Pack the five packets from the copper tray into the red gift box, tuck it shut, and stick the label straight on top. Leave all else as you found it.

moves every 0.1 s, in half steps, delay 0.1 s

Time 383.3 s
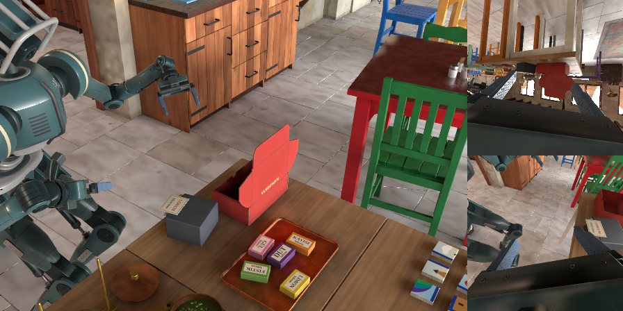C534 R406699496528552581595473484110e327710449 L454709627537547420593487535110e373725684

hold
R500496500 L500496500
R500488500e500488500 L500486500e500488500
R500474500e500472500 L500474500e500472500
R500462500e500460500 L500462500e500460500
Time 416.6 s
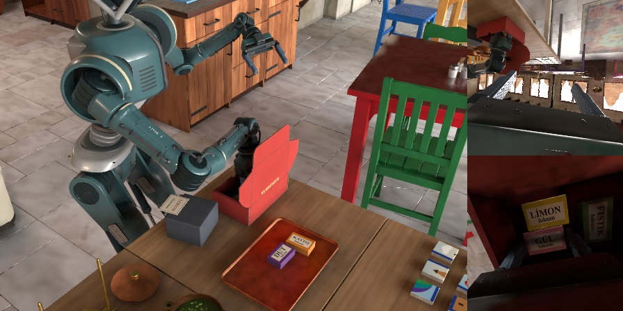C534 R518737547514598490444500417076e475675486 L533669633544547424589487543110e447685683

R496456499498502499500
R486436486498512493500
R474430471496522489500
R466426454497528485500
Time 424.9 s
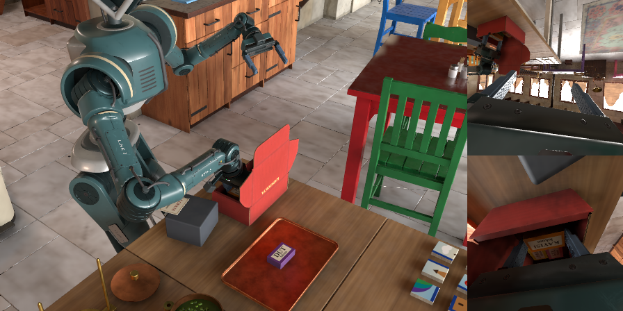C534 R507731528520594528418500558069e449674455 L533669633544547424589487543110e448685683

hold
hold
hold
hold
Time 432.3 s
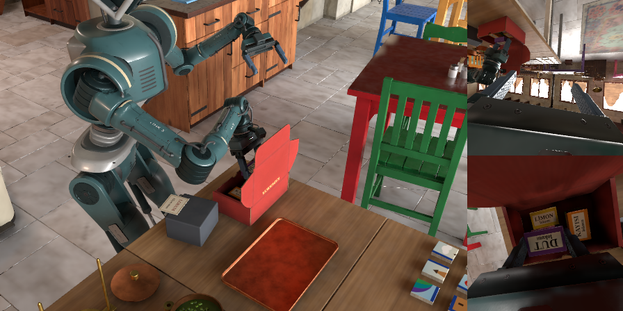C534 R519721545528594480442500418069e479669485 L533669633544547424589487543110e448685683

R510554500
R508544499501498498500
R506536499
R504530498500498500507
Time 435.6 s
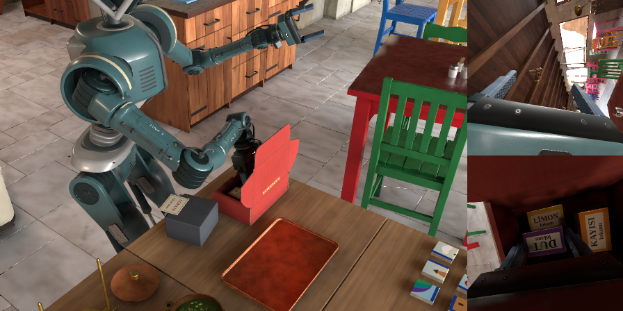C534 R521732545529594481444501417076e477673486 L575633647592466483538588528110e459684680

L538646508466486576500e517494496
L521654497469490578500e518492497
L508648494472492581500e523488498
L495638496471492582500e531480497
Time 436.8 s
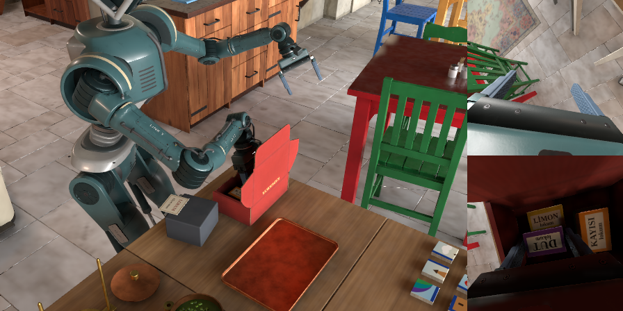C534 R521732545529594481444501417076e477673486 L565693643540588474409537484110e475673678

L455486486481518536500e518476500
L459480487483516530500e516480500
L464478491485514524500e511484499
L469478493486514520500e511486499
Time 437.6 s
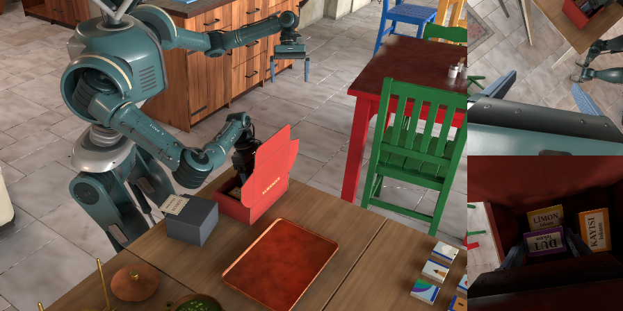C534 R521732545529594481444501417076e477673486 L550686639501587451400501500110e481665678

hold
hold
hold
R497482500 L501500498500500500460
R495458503 L501500498500500500460
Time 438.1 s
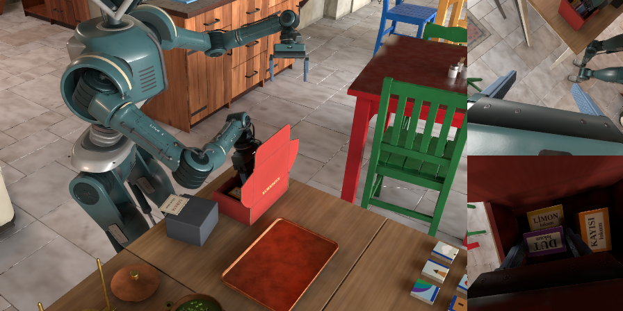C534 R521732545529594481444501417076e477673486 L550685639500587450400500501110e481665678

R495432509500504503500 L500500500500500500460
R496418515503508505500 L500500500500500500460
R502404525512520517500 L500500500500500500460
R510400535520534527460e538442529 L500502500500500500460
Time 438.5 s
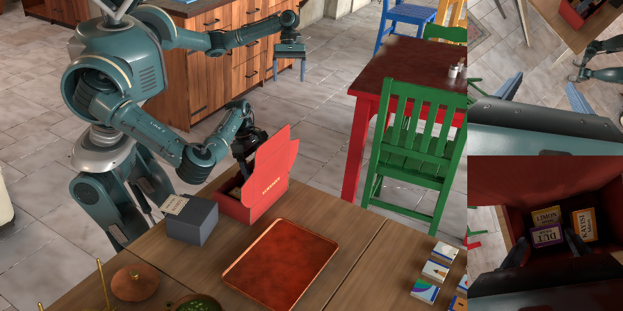C534 R520720547526595481441500419076e479669487 L550685639500587450400500501082e481665678

R521400543524544530460e544420534 L500502500500500500460
R533400551527548530461e542410537
R542408556530550527500e533432548
R551412560532550521500
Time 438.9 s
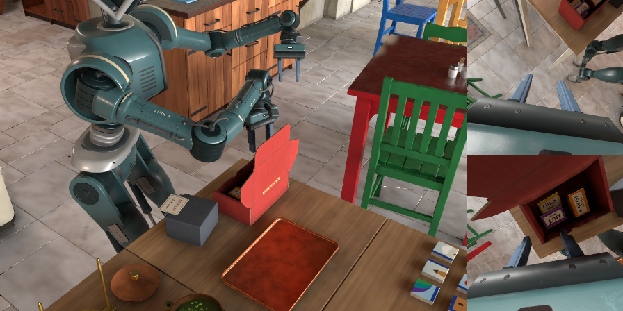C534 R524700555503600493421498439053e487655493 L550685639500587450400500501046e481665678

R560418565534550515500
R566420567535550511500
R569426567539548506500
R572428567540546502500
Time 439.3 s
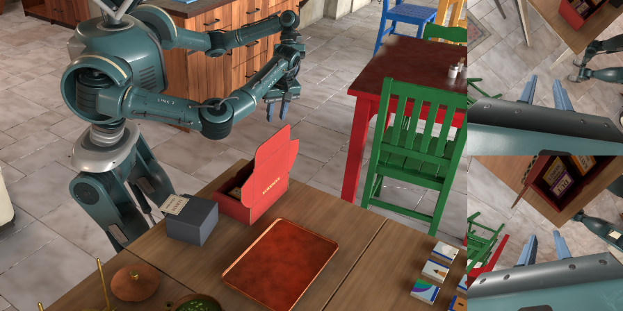C534 R537680570492597521403497474032e492645507 L550686639499587450400500501033e481665678

R565440556536540501500
R550456544528530500500
R528476523517518498500
R509492508
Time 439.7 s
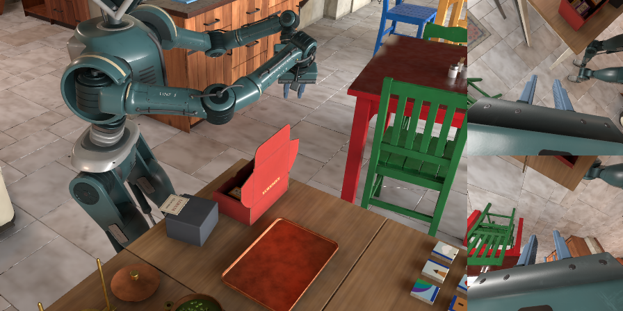C534 R548669580498590543400499498032e492642513 L550686639500587450400500501033e481665678

hold
hold
hold
hold
B499500497
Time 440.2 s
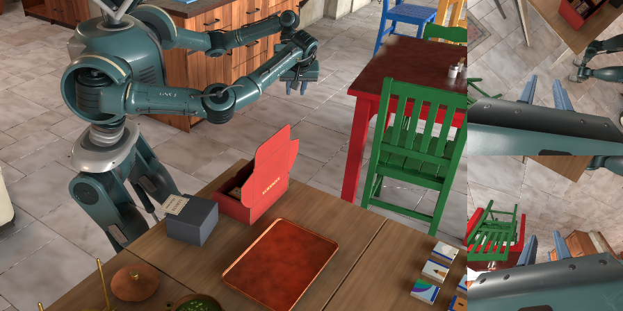C534 R549668581500589545400500501032e492642513 L550686639499587450400500501033e481665678

B498501488
B496503474
B493506459
L500500500 B491507447
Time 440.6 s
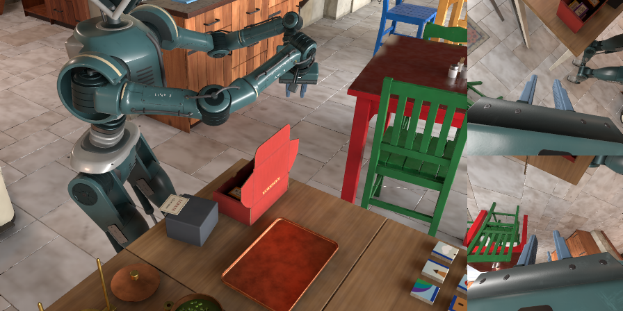C534 R549668576502589545400500506032e490642511 L552686633497587450400500506033e484665676

B490509437
B489509429
B489510423
R500500500 B488510421
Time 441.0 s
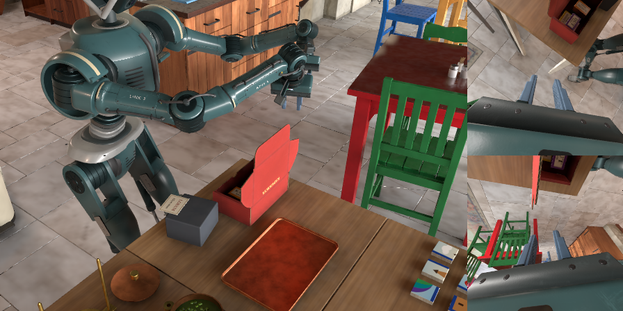C534 R543668554511589544403500524032e475642502 L557686610488587452403500524033e498665666

B488511422
B489510426
B490509432
B491508439
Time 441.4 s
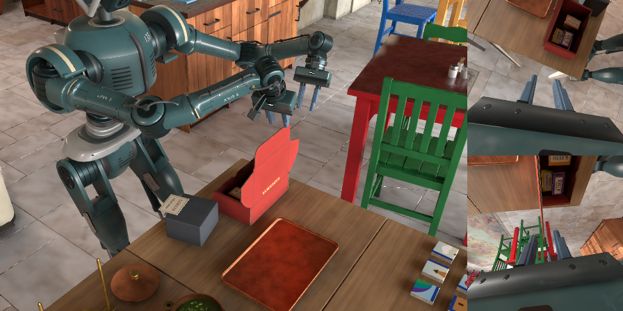C534 R532668530520589541411500545032e454642495 L558685582477587456411500545033e513665650

B492507451
B494505463
B496503477
hold
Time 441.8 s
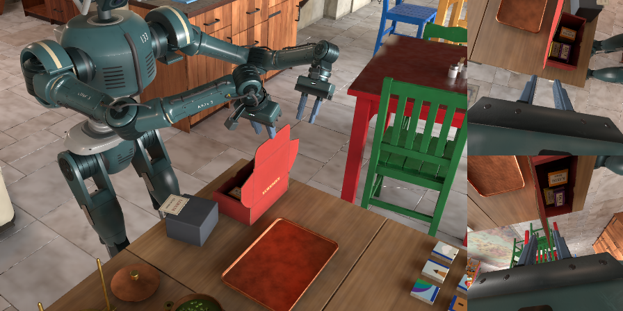C534 R523668518526589538417500556032e439642492 L556685565472587459417500556033e520665637

hold
hold
hold
hold
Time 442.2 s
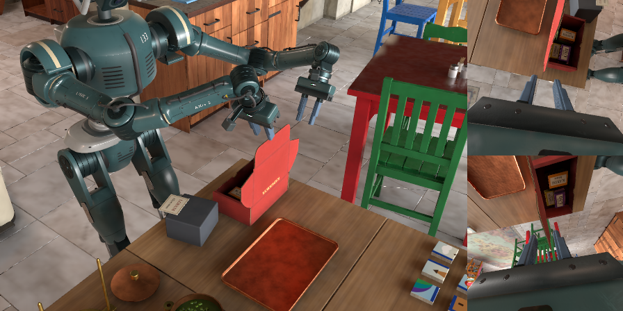C534 R523668517526589537418500557032e437642492 L556686564472587459418500557033e521665636

R507522511 L487524487
R516544521 L476548475
R520558527500502500500 L470564467
R520556527500502500468 L473562467500500500467
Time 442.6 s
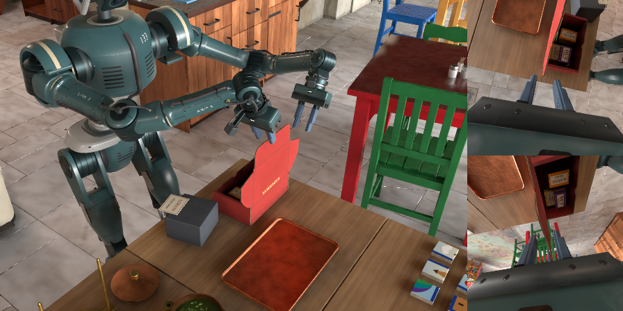C534 R525674520526589537418500557032e438644494 L552692561472587459418500557033e520667635

R517550524 L476558470
R513544519 L482550478
R507526511 L490530487
R503510505
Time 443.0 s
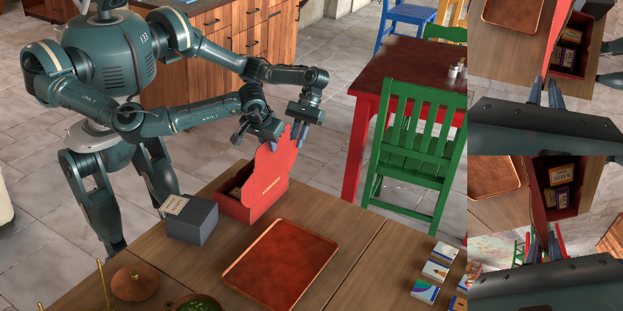C534 R528684524526589537418500557009e440648498 L548703556471587459418500557010e517673634

R500500500
R501500498
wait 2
R500500500494500492500
R497500500487502481500
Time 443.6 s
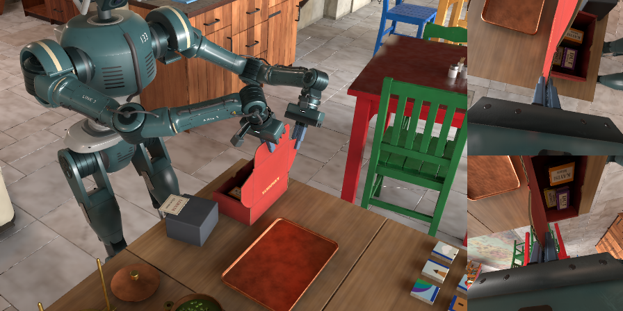C534 R528684525525589537418499557002e440649499 L548703555472587459417500556002e517673634

R495502503479502469500
R492504504472502461500
R492506504467502455500
R491508505464502449500
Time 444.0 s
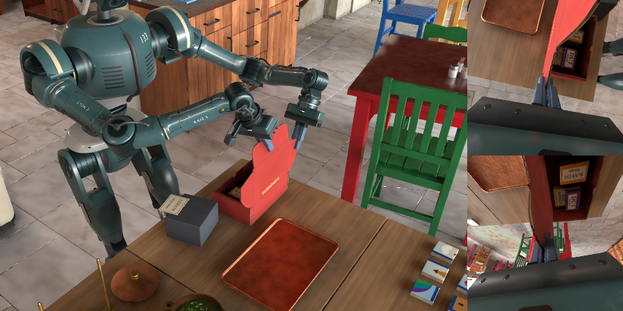C534 R527684525546586523421528555002e431657489 L548703555472587459418501557002e517673634

R491512505461500447500
R492514504461500447500
R495516503461500447500
R496518502462502448500
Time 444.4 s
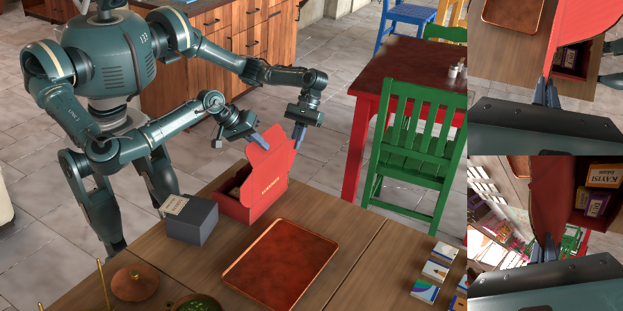C534 R525685527576565502441569542002e421666484 L548703555472587459418501557002e517673634

R496518502462502448500e462556505
R497520500464502449510
R498520499462502448500
R500522497463502451500
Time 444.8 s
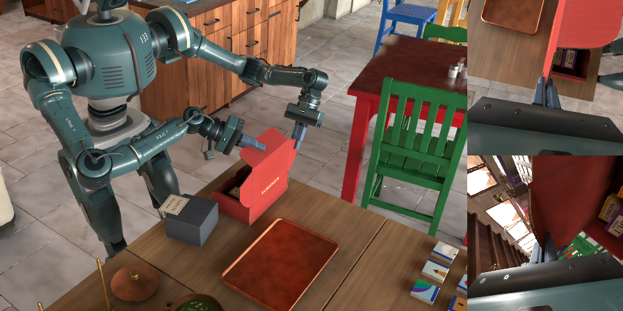C534 R523687528595529489473594520009e413679486 L548703555472587459418500557002e517673634

R500520497463502451500e465562536
R500520497464502449500e478544533
R501518496465500451500e491530529
R501518496467500455500e504520527
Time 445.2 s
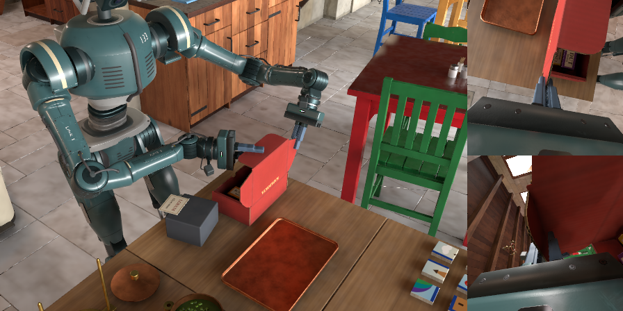C534 R523690528599491486509599494013e408688493 L548703555472587459418500557002e517673634

R501516496472500464500
R501512498479500472500
R501508498488500483500
hold
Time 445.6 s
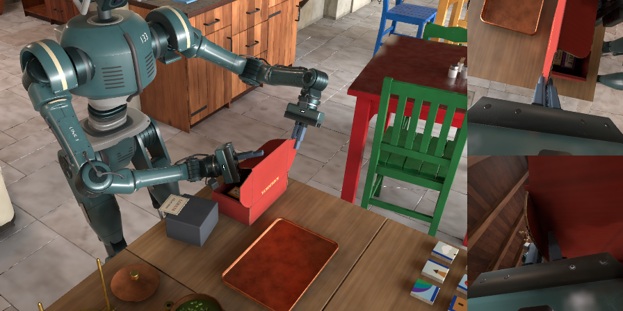C534 R524692528594467490531593479013e410690496 L548703555472587459418500557002e517673634

hold
hold
R498502499508502512519
R497500500517502524500
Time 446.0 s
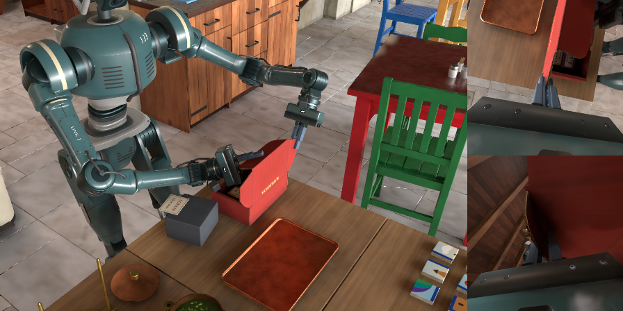C534 R524692528593464491534591477013e411690496 L548703555472587459418500557002e517673634

R496496499523500532500
R496492499525500536500
R493488499528500541500e485498487
R489484501533500545500e497484479
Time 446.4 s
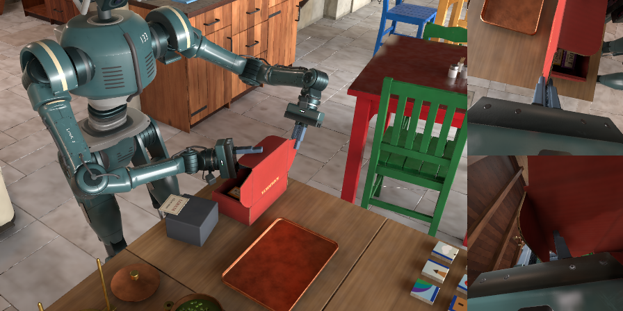C534 R523691528598489486510599493032e406690493 L548703555472587459418500557002e517673634

R475476502537500549500
R461470504536500551500
R450466498538498555500
R445468488538498555500
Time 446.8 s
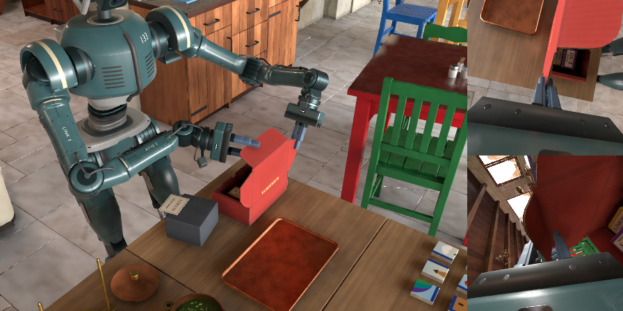C534 R518686528597521487481597515032e407685488 L548703555472587459418500557002e517673634

R450476464538498555500
R457484439541498554500
R469494425542500553500
R474500422544500554500
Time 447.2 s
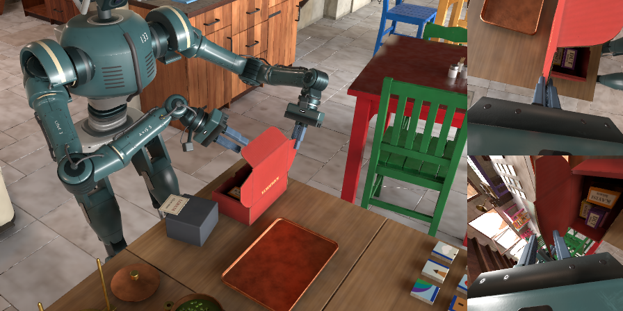C534 R507681519579562501443572540032e406668474 L548703555472587459418500557002e517673634

R483514426542498553500
R493528430542498553500
R502544434539498550500
R511550439539498547500
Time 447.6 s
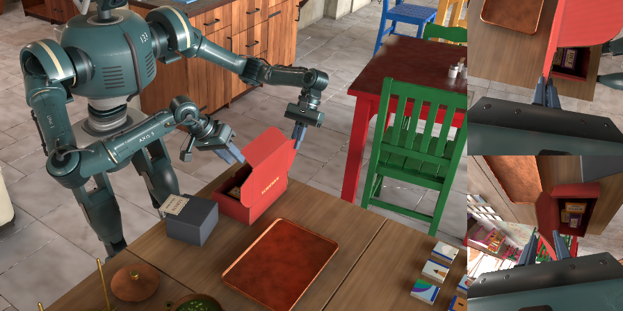C534 R505684505554581520424537554032e407662472 L548703555472587459418500557002e517673634

R516556456532498540500
R520562482521500525500
R521564507508500512468
R519560518
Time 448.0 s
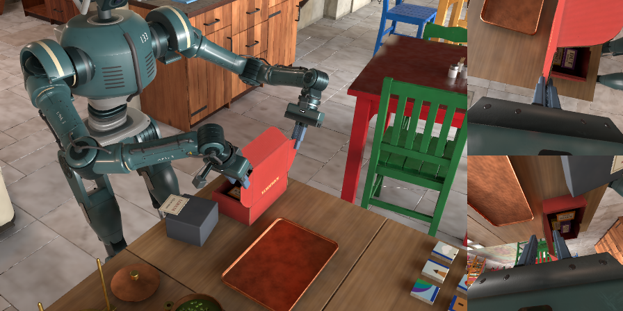C534 R508695496530586540418502557032e417660477 L548703555472587459418500557002e517673634

R514544517
R505522509500502500500
R502506501
hold
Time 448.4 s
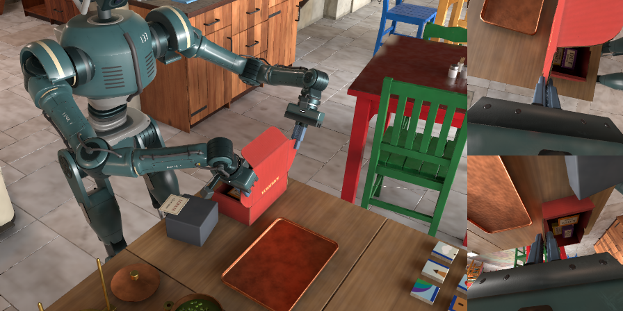C534 R510704499528587541418500557004e420663481 L548703555472587459418500557002e517673634

hold
hold
hold
R497500500500510500500 L497500500500492500500
R495500503500522500500 L495500503500480500500
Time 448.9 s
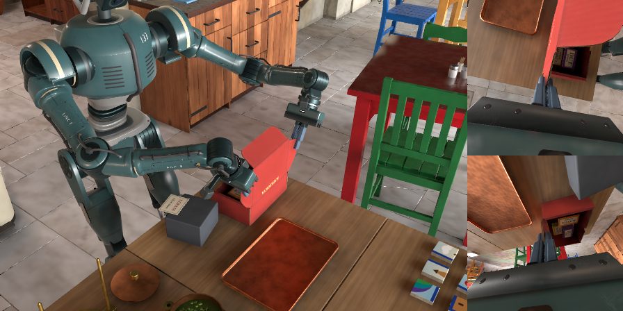C534 R510704499529587541419500559002e419664481 L548703555472587459417500555002e517673634

R490500510500536500500 L489500507498464499500
R487500513500546500500 L485500509500452500500
R485500519500558500500 L480500509499442502500
R486502520500564503500 L476500507499438502500
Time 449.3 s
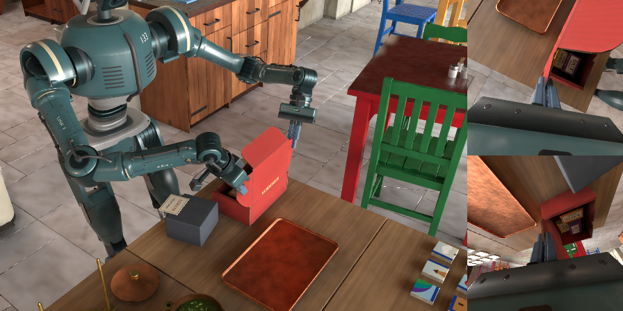C534 R508704501540586531437501578002e414667478 L545703556484587453405500532002e514675641

R489502522500566503500 L476500504500436500500
R491502524502564504500e495510503 L477500499502436501500
R495502525502564504500 L477500497500436503500
R498502527500566503500 L477500494499434502500
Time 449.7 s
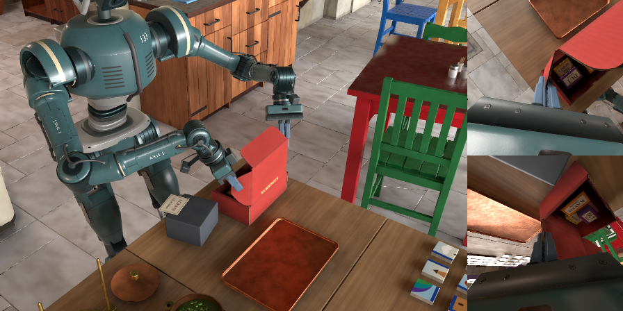C534 R506704506550586507485500599002e409672478 L540703557510587451402500480002e508677651

R501502527500566503500 L476500491499434502500
R503504528500564503500 L477500487499434502500
R506504528502562501500 L479502485497436500500
R506506528500560497500 L477502484497440497500
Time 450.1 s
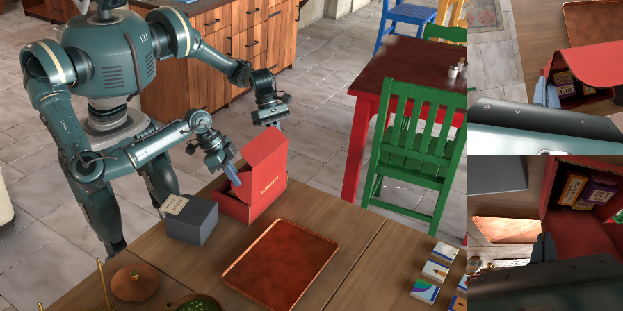C534 R506703510549586483533501595002e416675485 L536703555532586461422500437002e505684645

R504508527498552493500 L477506487492448494500
R501512527495544488500 L478508489486456489500
R494518526488530477500 L476516498479470478500
R486526527481518466500e481532513 L473524504473482467500
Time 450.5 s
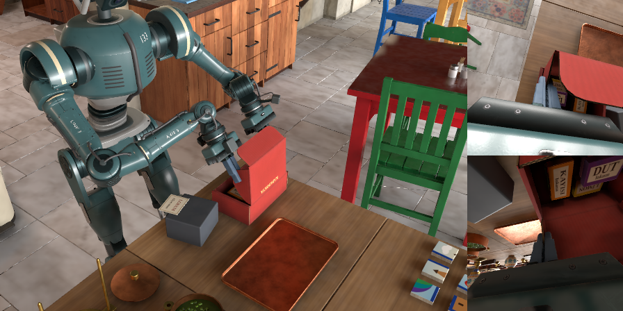C534 R506705515549578461562499578002e420680493 L532705554553579467448500415002e500691641

R480536525472506459500 L471532510469494459500
R479542522469500456500 L474536512467500455500
R481546520469498456500 L475540511468502453500
R483546517472498461500e471530513 L480538509472504459500
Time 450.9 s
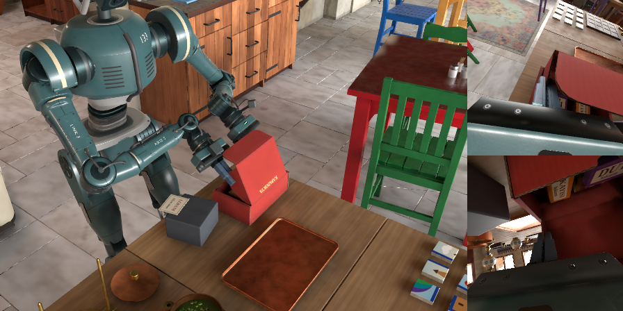C534 R502710518567551447564495577002e414686494 L527710557573552456451495413002e489694653

R490540512477498471500 L483532504478504467500
R492534509482498480500 L487526500485504474500
R496524507492498491500 L491516498493504486500
L494510495
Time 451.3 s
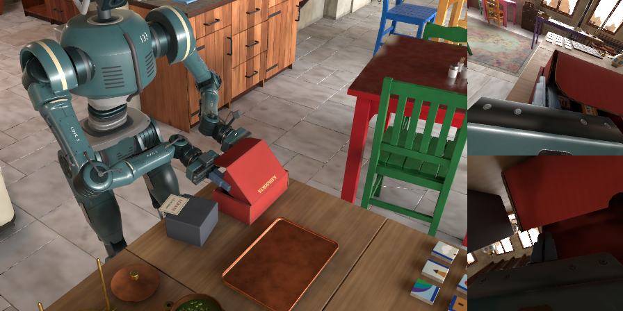C534 R500715520577525441563493578002e409691496 L525715558582525449449493414002e475696661

hold
hold
R500512503499496507516
R496512505498494509500
R478506518497492510500
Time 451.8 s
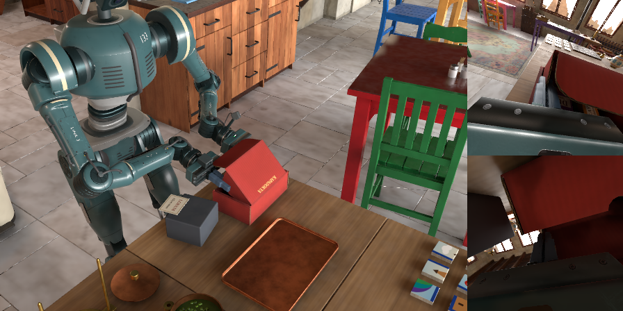C534 R500715520577524440562493578002e409691497 L525716559582525449449493414002e474697661

R459490528
R443480531497498503500e482506493
R438474522497498503500e480502486
R442464491493498505500e474488466
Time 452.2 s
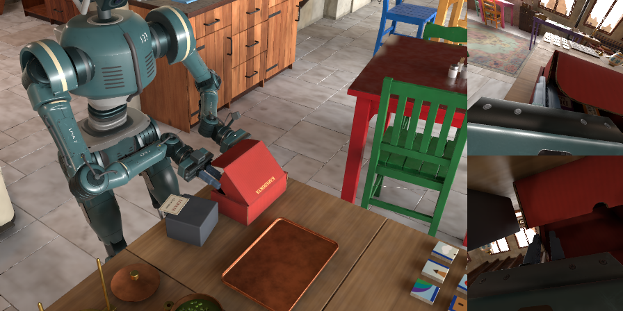C534 R492714525578526443560497580018e405692495 L524716558581526448447493415002e475696661

R451452465490498510500e473474451
R466428462478494526500e496458448
R482408478468488541500e527446458
R507406504468480551500e559442479
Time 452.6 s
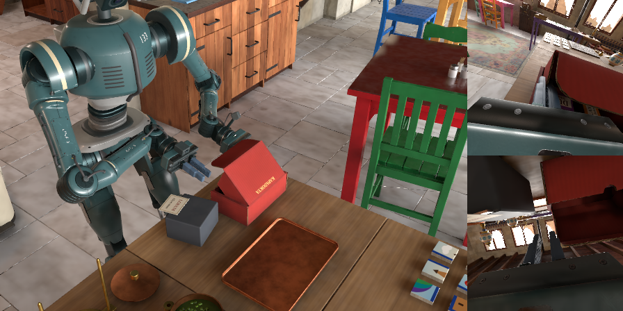C534 R482704521577528443557508582018e402688487 L524716558581526448447493415002e475696661

R528426523472478552540e574446501
R543450538477472553540e580450516
R552472543481468554540e573452521
R555490540484466554540
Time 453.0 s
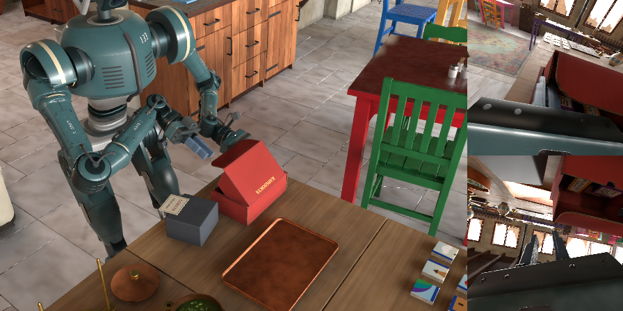C534 R487688525572547449529546584037e419674487 L524716558581525448447493415002e474697661

R553500539488464552539
R549508535489462551500
R547512531491458549500
R544514528491458549500
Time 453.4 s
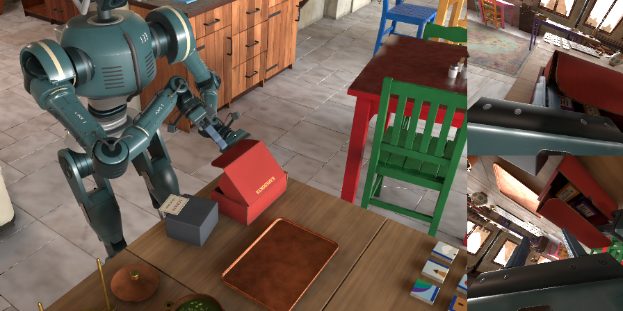C534 R497687532564566460493557582068e427668490 L524716558581525448447493415002e474696661

R541514526490458546500
R539514525490456546500
R536514522490456544500
R532512518491460539500
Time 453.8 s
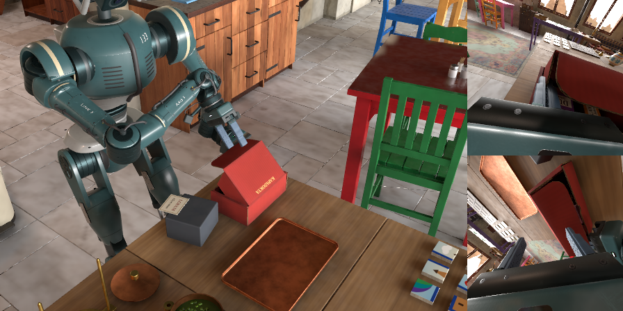C534 R507691539546585472445551566080e436658497 L524716558581525448447493415002e474696661

R524510512493470531500
R515506507496482517500
hold
hold
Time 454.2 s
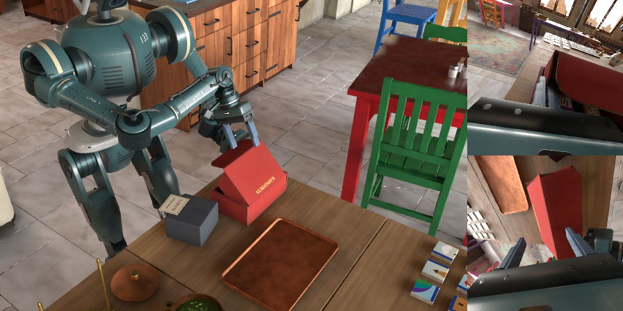C534 R511693541534591476425542552080e440655502 L524716558581525448447493415002e474696661

hold
R494510498501498498500
R489520494500494500500 L499502502502498501516
R486526491500492500500 L486502501503494500500
